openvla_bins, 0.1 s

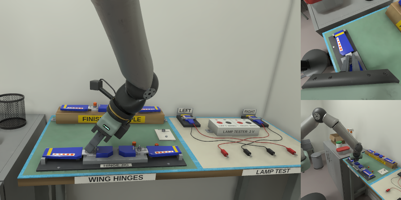R -156 122 616, -61 72 33, 16 -29 94, 7. Base. Camera 356, 9 -95 -30

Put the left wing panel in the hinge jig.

128 128 128 128 128 127 40 128 128 128
